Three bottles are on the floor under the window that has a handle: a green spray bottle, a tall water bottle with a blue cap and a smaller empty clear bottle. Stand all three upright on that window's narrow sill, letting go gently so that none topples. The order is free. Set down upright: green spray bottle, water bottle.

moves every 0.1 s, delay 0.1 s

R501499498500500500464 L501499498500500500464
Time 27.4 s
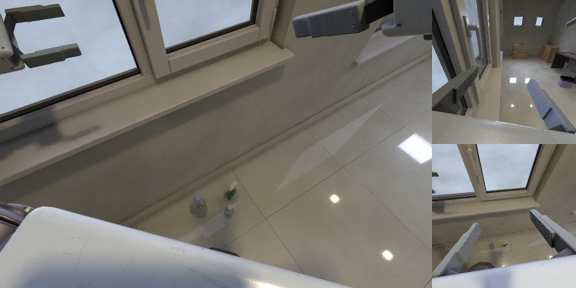C557 R534530325470554579584476548104e613496261 L422556359585508552549524416104e367583269

R501501499 L504503500499500501500
R502503501499501500500e499499500 L508508502498499501500
R503506504498501500500e499498499 L515516505496498502500
R504509507498501499500e498496498 L521524508494497503500
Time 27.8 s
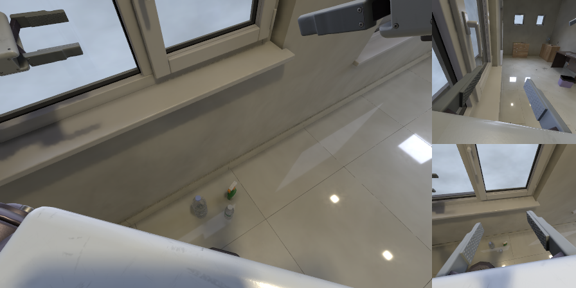C557 R534531326471554579585476548085e613496261 L424558360584510553550522416084e367583269

R504514509497502499500e497496500 L527532510492496505500
R504520510496502499500e495499506 L532538511491495506500
R504525512495502499500 L537542511489494507500
R504530513495503498500 L539543510488494507500
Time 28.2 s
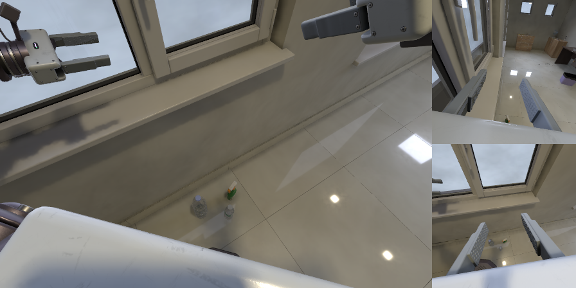C557 R535536330473558577585477547068e612495261 L433570365581520555553517417068e368585271

R503535513495503498500e492503518 L541541508488494507500
R502540513495503499500e491504519 L542541506487493507500
R502545512495503499500e493511524 L542538503487493508500e510496532
R501550511495503499500e493520533 L543536501487493508500
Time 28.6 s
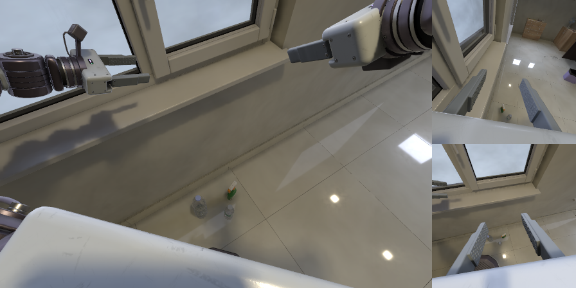C557 R536552336478564573587479545068e609497268 L451589369572539557559507420068e369583277

R500555511496502500500e492527535 L543533500487494508500
R500556512496502500500e493530534 L541530499488494507500
R500556510496502500500 L538525498489494507500
R499556509497502500500 L537522496490495507500
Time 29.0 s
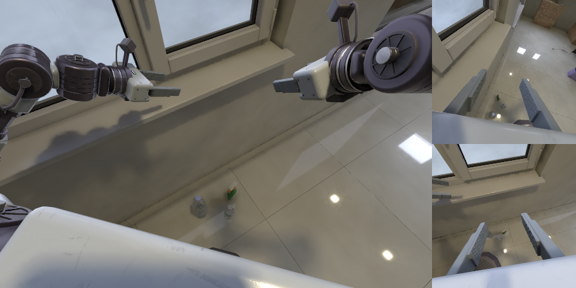C557 R535574341481569569588481543068e606506281 L467602369563555554566500425068e377585293

R499556507498502500500 L536518496491496507500e535498543
R499556507498502501500 L534518496491496506500e531490539
R499556507498501501500 L533517497492496506500e529485537
R499557507498501501500e505560513 L532517497492496505500e531486534
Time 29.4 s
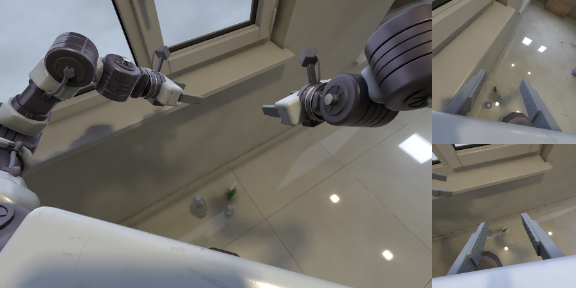C557 R535597345482572567589483542068e603521292 L481610369554567550570496429068e390585309

R499555507499501501500e507561507 L531517498493496505500e531486531
R499555506499501502500e509561500 L531518498494496504500e531487527
R499555505e511560493 L530519499494497504500e531487525
R499556505500500503500e512560487 L529520501495497504500e532488522
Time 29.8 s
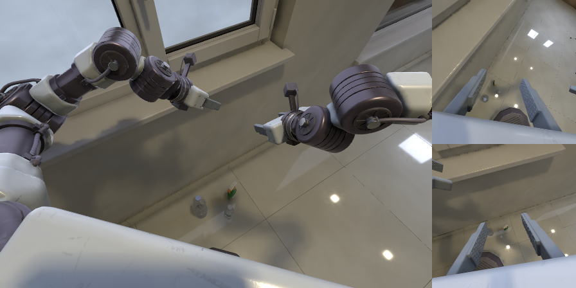C557 R534620348482573566590485541068e605544296 L493618369547575547575494434068e402579321

R498556505501500503500 L529522503496497504500e532490520
R499555505501499504500 L529525505497497503500e534500515
R498554504502499504500 L529529507497498503500e534510510
R498554503503499505500 L528534508498498502500e533518505
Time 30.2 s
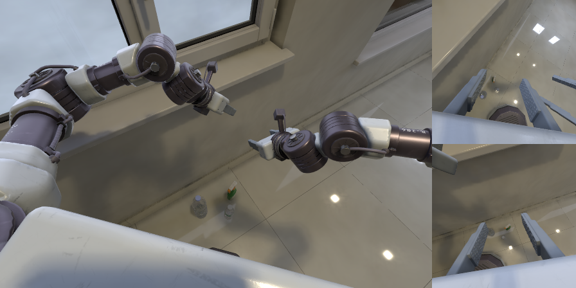C557 R533643350479573565590489542068e608567291 L505628371542580544578494437068e414576329

R497552501504498505500 L527540510500498502500e531527499
R496550498504497505500 L525545511e527532494
R495544496505497506500 L522549511502499500500
R493539494505497506500 L518551510503499500500
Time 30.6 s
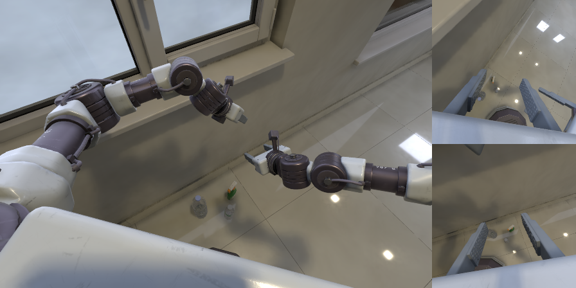C557 R531664350473569567590493543068e607584283 L515644376539581544579496439068e426585330

R493533492505497506500 L514553508504499499500
R492529489505496506500 L512553507504500498500
R492524487505497505500 L508551505505500498500
R492520487505497504500 L506546503505501498500
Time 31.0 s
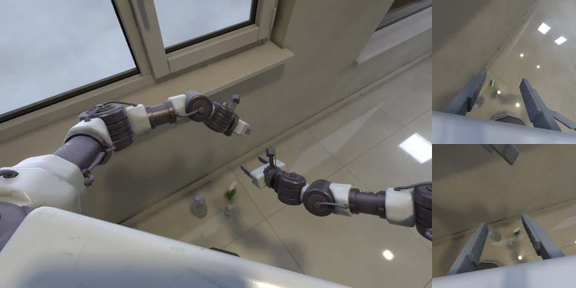C557 R529678347465563570588497547068e604596277 L522666379539579547579497439068e433596325

R492515488504498504500 L504539501505501498500
R493512489503498503500 L501533501
R494508491502498502500 L500525499503500499500
R496506493502499502500 L500518499503500499500
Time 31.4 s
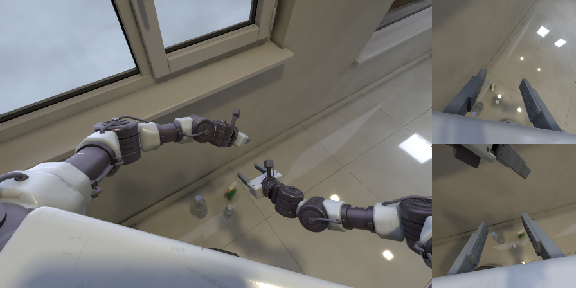C557 R526684342460557571587499550068e601603273 L523681381540576551579499438068e438603321

R498503495 L500511498
L500504499
hold
hold
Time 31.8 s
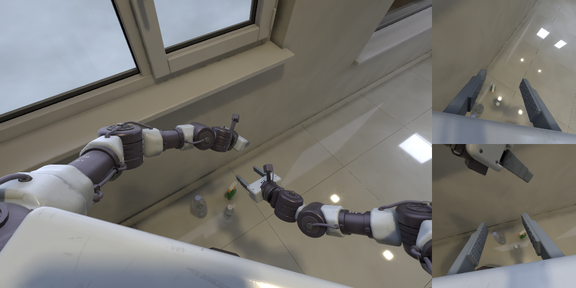C557 R525686341458556572587500550068e600606272 L523685380541575553579500438068e439606319

hold
L499499499
hold
R499498499 L499498498
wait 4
R500502499 L500502499
R500506499e499505503 L500506499e503506500
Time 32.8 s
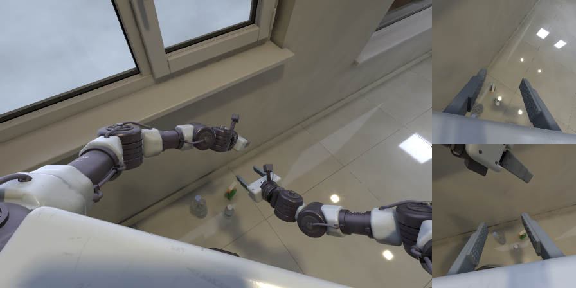C557 R525685341458556572587500550068e600606272 L523685380541575553579500438068e439606319

R499511499e500510503 L499511499e502512501
R499515500e500516503 L499515499e501517501
R499519499500499500500e500520501 L499518500e502520501
R500523499e499523501 L500522499e503523500
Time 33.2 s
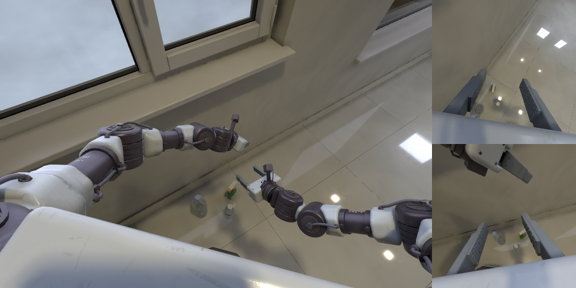C557 R525686341458556572587500550068e600605272 L523685380541575553579500439068e439606319

R500527499e497525500 L500526499e504525499
R499527499e496526500 L500527499e505525499
R499524499e498524500 L499525499e504524499
R500522499e499523501 L499522499e502523500
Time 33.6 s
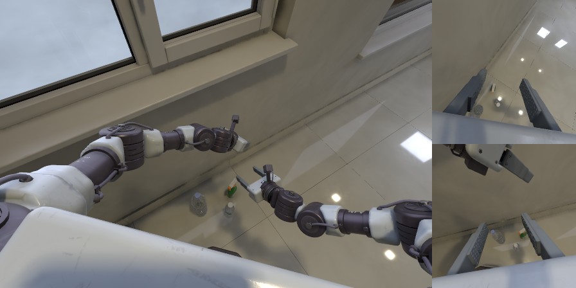C557 R525687341458556571586500551068e600606272 L523686380541575553579500438068e440606319

R500521499e499522501 L499521499e502522501
R500522499e499523501 L499522499e502522500
R499521499e499522501 L499521499e502522500
R499520499e499521502 L500520499e502522500
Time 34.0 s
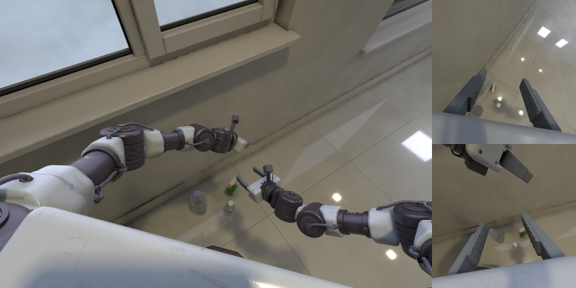C557 R525687341458556572586500551068e600606272 L523687380541575553579500438068e440606319

R499521499e499522501 L500521499e502522500
R500521500e499522501 L499521499e502522501
R500521499e500522501 L499520499e502522501
R500521500e499522501 L499521500e502522500
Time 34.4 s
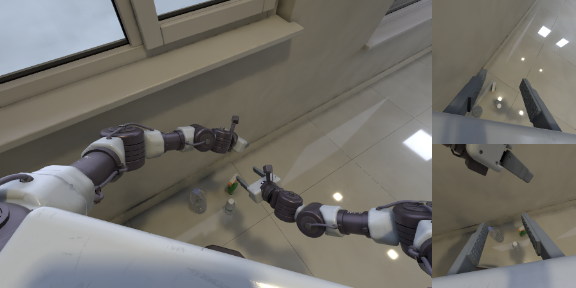C557 R525688341458556571586500551068e599606272 L523687380541575553579500438068e440606318

R500521499e499522501 L500521500e503522500
R499520499e499522501 L500521499e502522500
R499521499e499522501 L500521499e502522500
R500521499e499522501 L499521499e502522500
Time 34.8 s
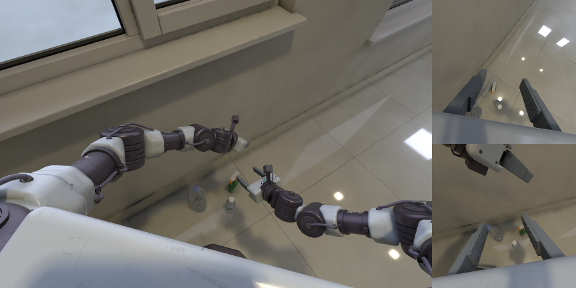C557 R525687341458556571586500551068e600606272 L523687380541575553579500438068e440606319

R500522499e499522501 L499521499e502522500
R500520499e500522501 L500520499e501522501
R499521500e499523501 L500521499e502523501
R500521500e500523501 L500521499e502523501
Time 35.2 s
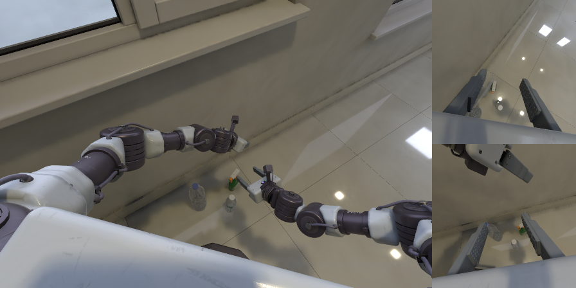C557 R525688341458556571586500551068e600607272 L523687380541575553579500438068e440607319

R500523499e498524501 L499523499e502523500
R500523499e499523501 L499522500e502523500
R499523499e499523501 L499522500e502523500
R499521500e499523501 L500521499e502523500
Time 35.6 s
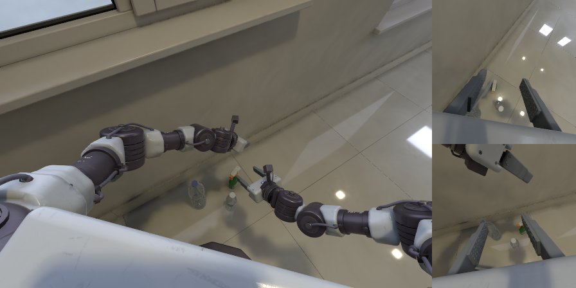C557 R525687341458556571586500551068e600606272 L523687380541575553579500438068e440606319

R500521499e500522501 L500521499e502522500
R500518499e501521501 L500518499e501521501
R500514499e503518501 L500514500e499519502
R500509500e502513501 L499509500e499514502
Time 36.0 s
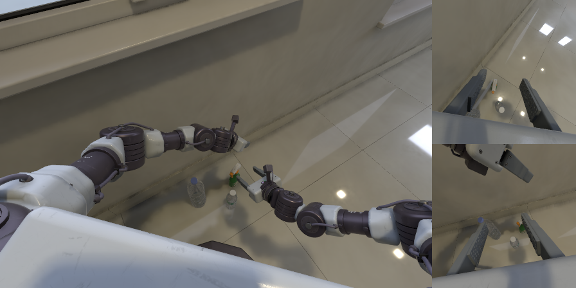C557 R525687341458556571586500551068e600606272 L523686380541575553579500438068e440606319

R500505500 L499504500
hold
hold
hold
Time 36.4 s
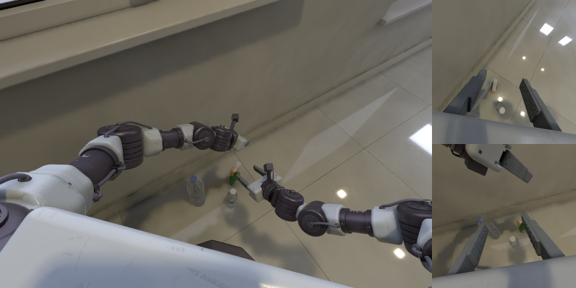C557 R525685341458556571586500551068e601605272 L523685381541575553579500439068e439605319

hold
L500500499
R499502499e499503501 L500502499e502504500
R500506499e499507501 L500506499e502508500
R500511499e499512501 L500511499e502512500
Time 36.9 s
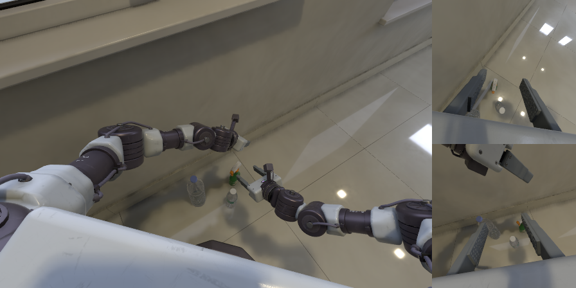C557 R525686341458556571586500551068e600605272 L523685381541575553579500438068e439605319

R500515500e499516501 L500515500e502516500
R499520499e499521500 L500519500e502520500
R499524499e498524500 L499523499e502523500
R500527499e497526500 L499528499e504525499
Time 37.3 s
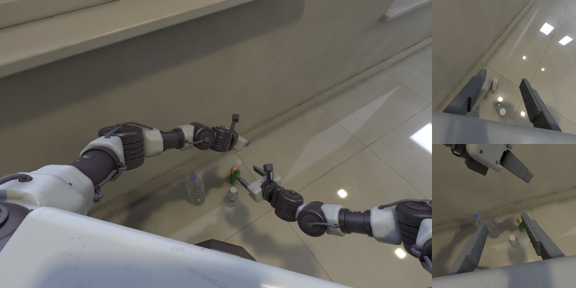C557 R525686341458556571586500551068e600604272 L523685381541575553579500438068e439605319

R500526500e497525500 L499527499e504525499
R500523500e498523500 L500523500e503523500
R500521500e499522501 L500520499e502522500
R500521499e499522501 L500521499e502522500
